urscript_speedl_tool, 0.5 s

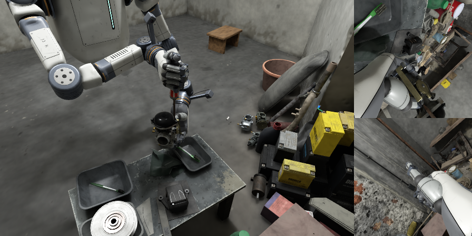R 47 289 537, 94 4 -33, -33 1 -94, 0, tips 66 95 80, 22 44 73, 5 44 74, -11 40 72, -29 50 76. L -21 515 537, -35 -30 -89, -10 -93 36, 52, tips 12 -13 125, 23 -72 125, 5 -88 125, -17 -86 121, -25 -79 109. Camera 916, -1 64 77, 100 2 0

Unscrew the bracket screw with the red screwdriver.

speedl(in_tool([-0.006, 0.009, -0.001, -0.15, 0.00, 0.00]), a=5) # right
rq_move(255) # right
set_thumb([0.000, 0.000, 0.000]) # right
set_index([0.000, -0.001, -0.003]) # right
set_middle([0.000, 0.000, 0.000]) # right
set_ring([0.000, 0.000, 0.000]) # right
set_little([0.000, 0.000, 0.000]) # right
speedl(in_tool([0.002, 0.003, 0.001, 0.00, 0.06, 0.03]), a=5) # left
rq_move(157) # left
set_thumb([-0.001, 0.002, 0.002]) # left
set_index([0.000, 0.000, 0.000]) # left
set_middle([0.000, 0.000, 0.000]) # left
set_ring([-0.002, 0.005, 0.000]) # left
set_little([-0.001, 0.004, 0.000]) # left
